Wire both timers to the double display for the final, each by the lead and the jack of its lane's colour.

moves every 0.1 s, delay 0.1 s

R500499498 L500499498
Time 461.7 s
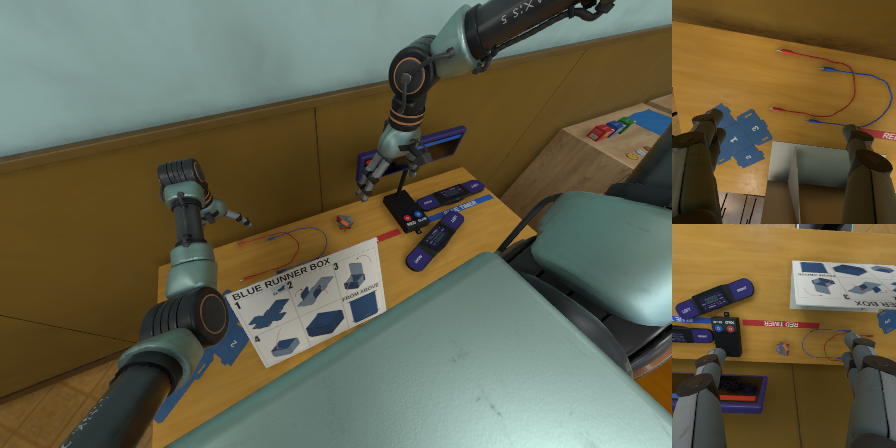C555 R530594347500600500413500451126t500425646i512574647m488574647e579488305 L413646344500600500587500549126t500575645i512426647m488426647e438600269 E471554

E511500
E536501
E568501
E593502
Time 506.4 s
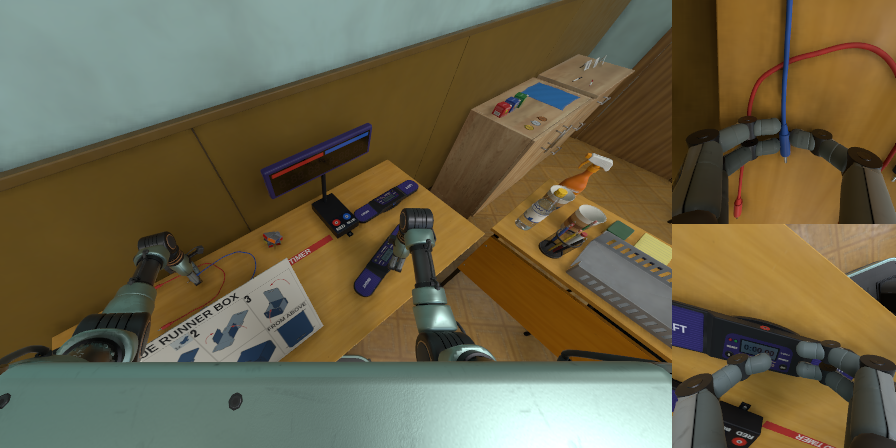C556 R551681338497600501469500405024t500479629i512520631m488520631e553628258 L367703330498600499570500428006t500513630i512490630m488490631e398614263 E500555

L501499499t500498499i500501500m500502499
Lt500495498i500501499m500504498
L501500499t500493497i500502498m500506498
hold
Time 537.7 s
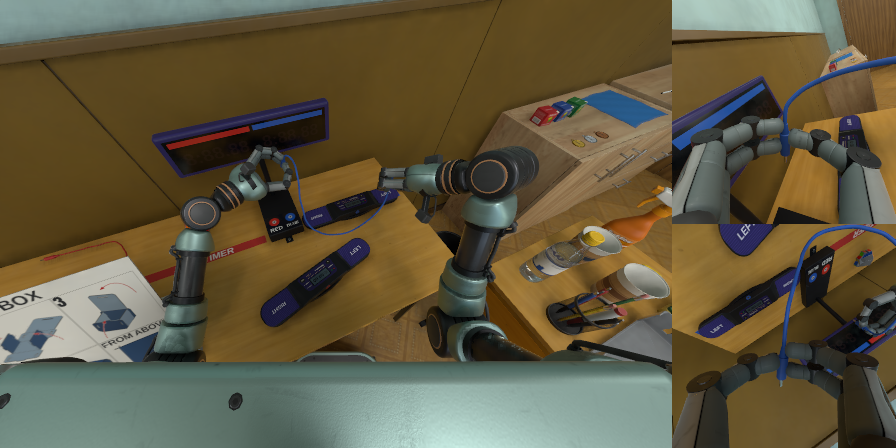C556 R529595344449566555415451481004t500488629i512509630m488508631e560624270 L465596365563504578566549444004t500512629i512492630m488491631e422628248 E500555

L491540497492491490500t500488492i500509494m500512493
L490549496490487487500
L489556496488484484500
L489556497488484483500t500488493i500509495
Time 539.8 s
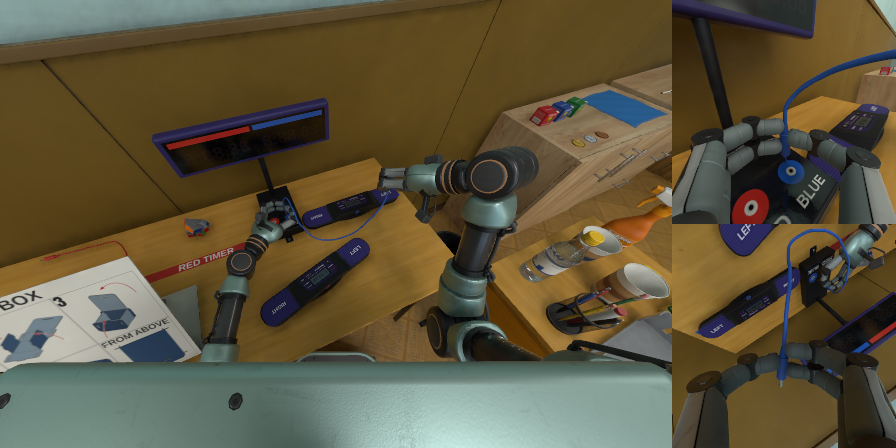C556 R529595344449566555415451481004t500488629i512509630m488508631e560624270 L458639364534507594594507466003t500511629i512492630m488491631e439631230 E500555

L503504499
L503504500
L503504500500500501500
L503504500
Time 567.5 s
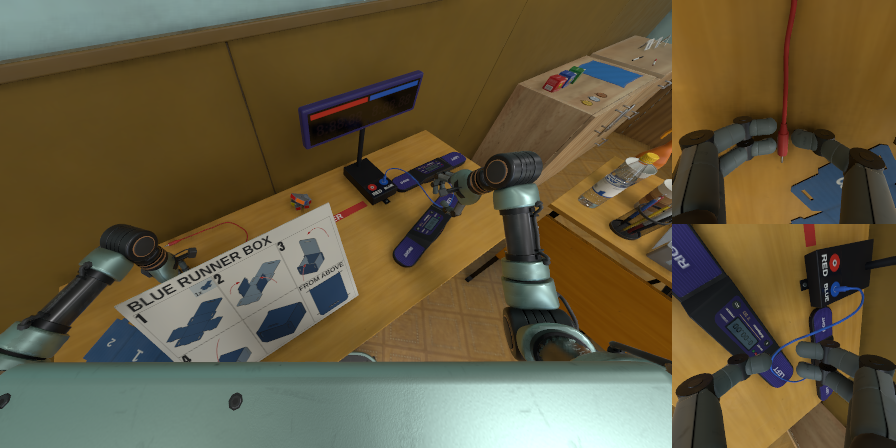C556 R576627363484587547470451582023t500479629i512519631m488520630e594616267 L387663309497600499552501415012t500515629i512486630m488487631e374596232 E500555

Lt500497501i500504501m500505500
L500500499t500497501i500504501m500505500
Lt500502500i500504501m500499500
Lt500500499i500500499m500501499
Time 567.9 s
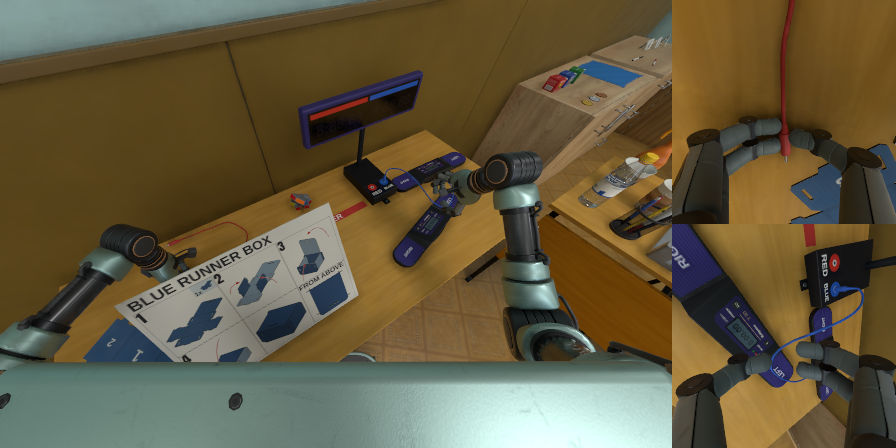C556 R576627363484587547470451582023t500479629i512519631m488520630e594616268 L387663309497600499552501415006t500513630i512490631m488490631e374596232 E500555

Lt500496498i500502498m500504498
Lt500494497i500503498m500506497
L500499499
Lt500495498
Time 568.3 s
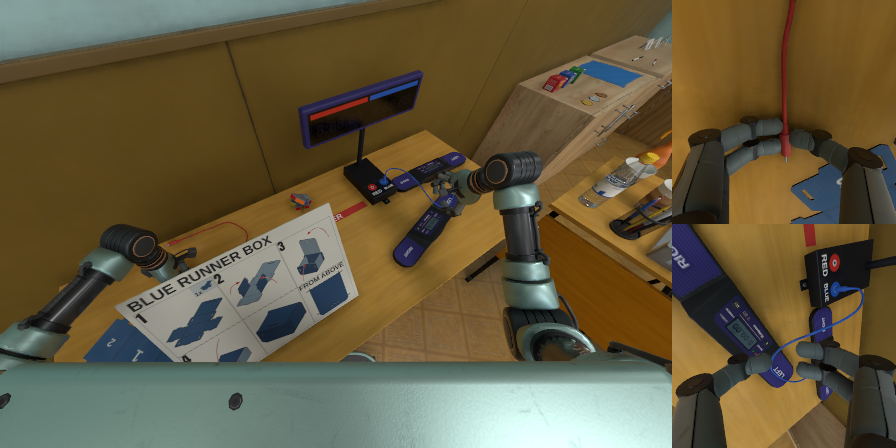C556 R576627363484587547470451582023t500479629i512519631m488520630e594616267 L387663309497600499552501415005t500513629i512491630m488491630e374596232 E500555

L500499499
hold
hold
L501492499t500493496i500505498m500506497
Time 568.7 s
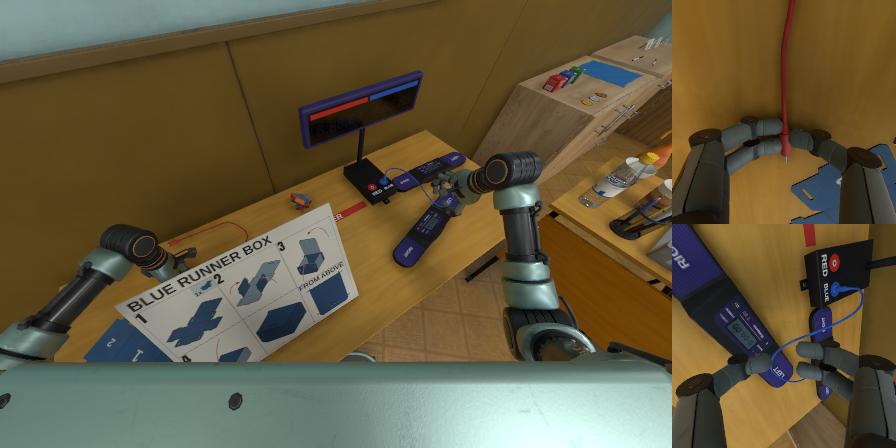C556 R576627363484587547470451582023t500479629i512519631m488520630e594616267 L387663309497600499552500415005t500513629i512491630m488491630e374596232 E500555

L501485500i500506497m500507497
L501479500500501499500
L501476501499502499500t500493496
L501469501499504499500
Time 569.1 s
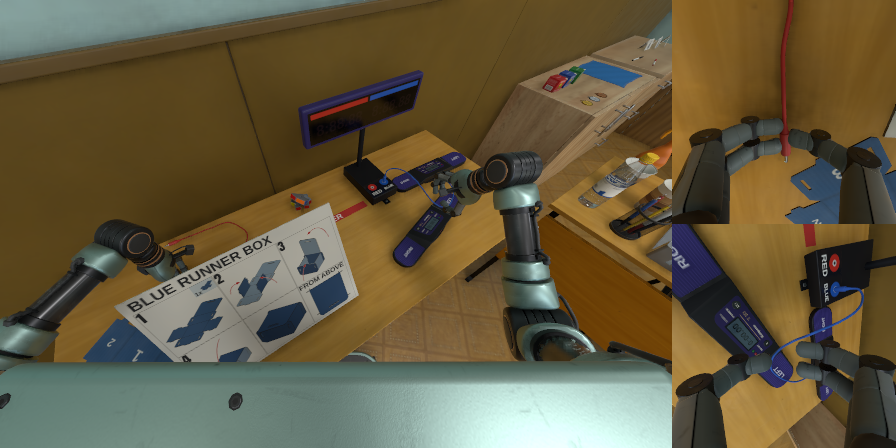C556 R576627363484587547470451582023t500479629i512519631m488520630e594616267 L387657309498600499551500414004t500512629i512491630m488491631e369589234 E500555

L503461502499505498500
L504451504498509498500
L505444506498512498500
L506442507499515499500
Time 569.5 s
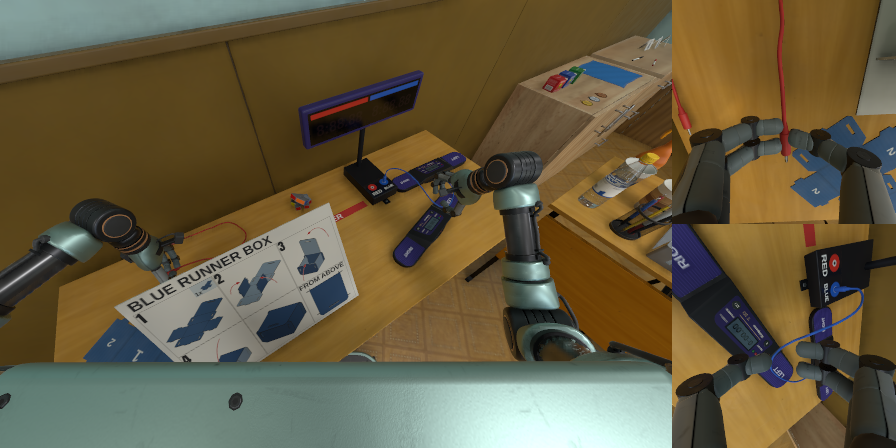C556 R576627363484587547470451582023t500479629i512519631m488520630e594616267 L389640311499600496542497409004t500512629i512491630m488491631e362572239 E500555

L507439507500517499500
L508441508502518499500
L509442509504518499500
L510443509506518499500
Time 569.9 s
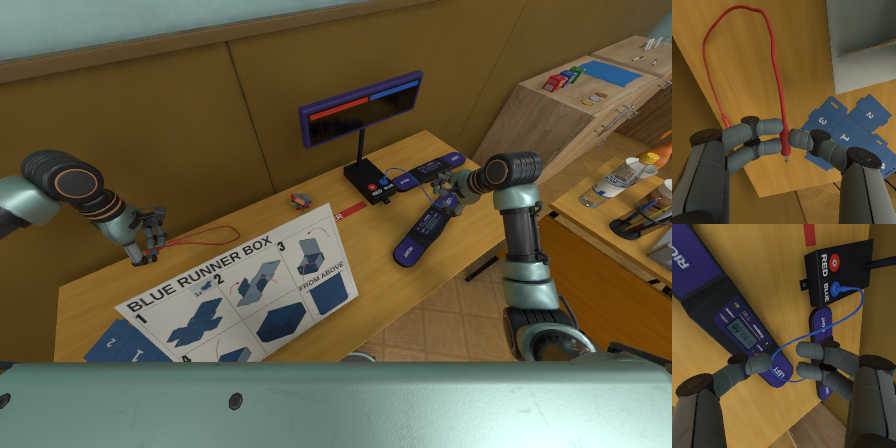C556 R576627363484587547470451582023t500479629i512519631m488520630e594616267 L391615315500600498519498402004t500512629i512491630m488491631e361564244 E500555

L510443510508518498500
L511443511511518497500
L513443512513517495500
L514444512515516493500
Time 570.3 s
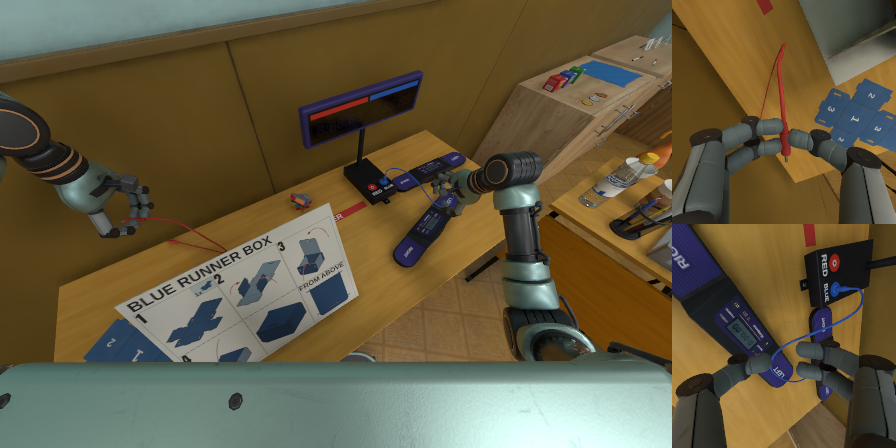C556 R576627363484587547470451582023t500479629i512519631m488520630e594616267 L396592320504599511494511401004t500512629i512491630m488491631e361563248 E500555

L515444513516516491500
L516447514516514489500
L518447516517513487500
L520449517516511485500
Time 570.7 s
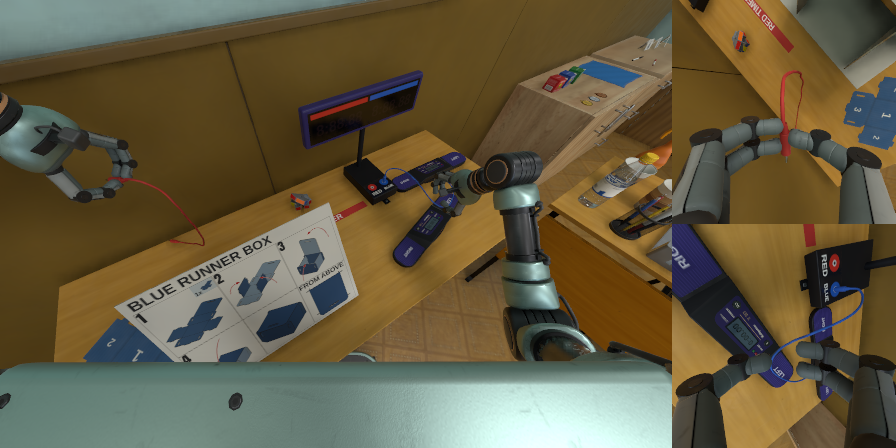C556 R576627363484587547470451582023t500479629i512519631m488520630e594616267 L403569327521593530476535409004t500512629i512491630m488491631e362562253 E500555

L522449518516511483500
L525452519515510482500
L527453520514508482500
L529455521512507483500
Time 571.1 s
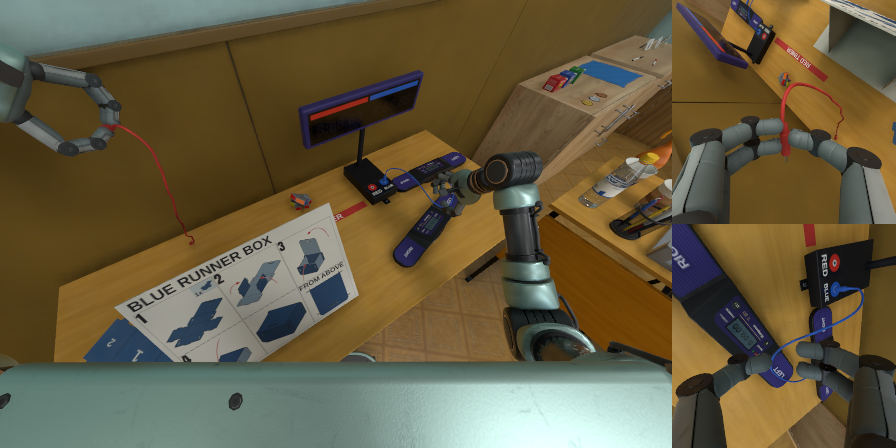C556 R576627363484587547470451582023t500479629i512519631m488520630e594616267 L413548335547576544475560424004t500512629i512491630m488491631e368567267 E500555

L531456522512506483500
L534458523511505484500
L536461523510504486500
L538464523509503487500
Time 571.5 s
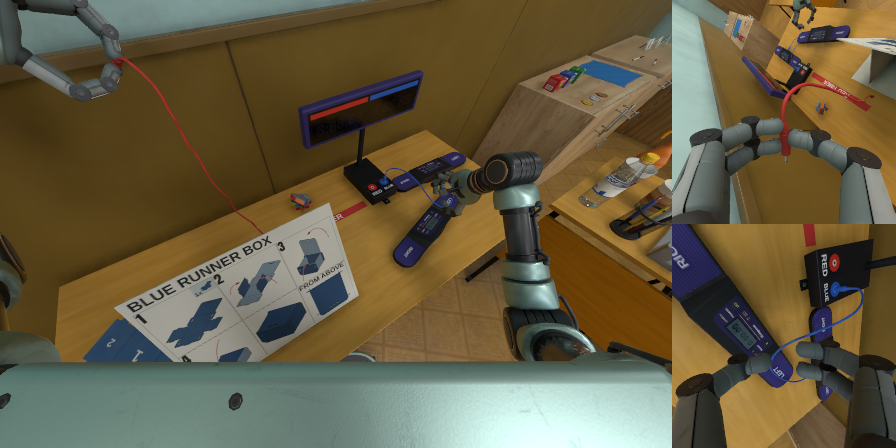C556 R576627363484587547470451582023t500479629i512519631m488520630e594616267 L426530345567556550484576436004t500512629i512491630m488491631e380569286 E500555

L540466524507502489500
L543468525506501491500
L545470525506501493500
L546474525505501495500
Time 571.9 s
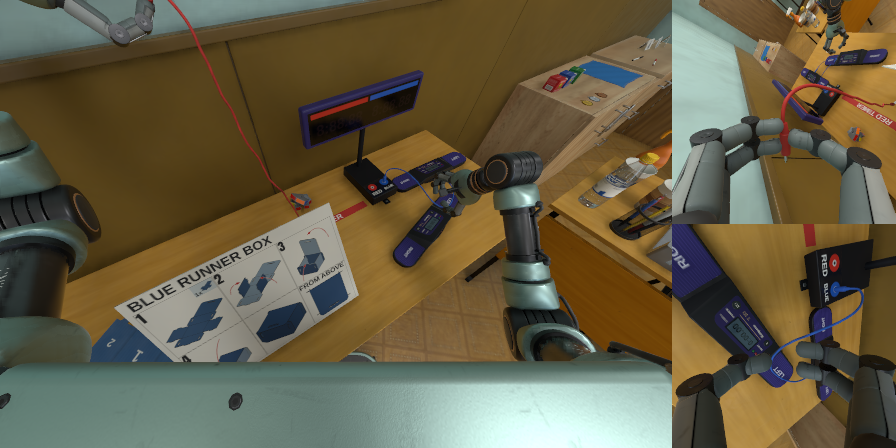C556 R576627363484587547470451582023t500479629i512519631m488520630e594616267 L443516356575540552494583445004t500512629i512491630m488491631e399567303 E500555

L547475525504501497500
L549478526503500499500
L551481526503500500500
L551484525502500501500
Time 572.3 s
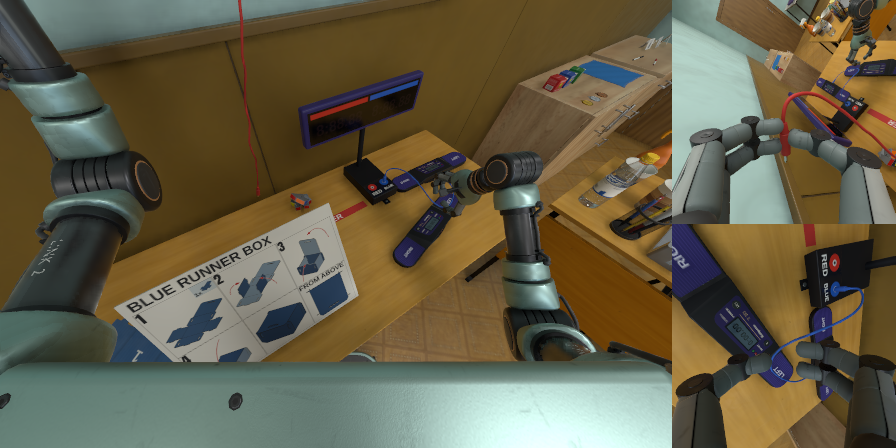C556 R576627362484587547470451582023t500479629i512519631m488520630e594616267 L463506367577535553496586449004t500512629i512491630m488491631e421560313 E500555

L551486525502501501500
L549489524503501501500
L547491523503501500500
L542493521504501498500
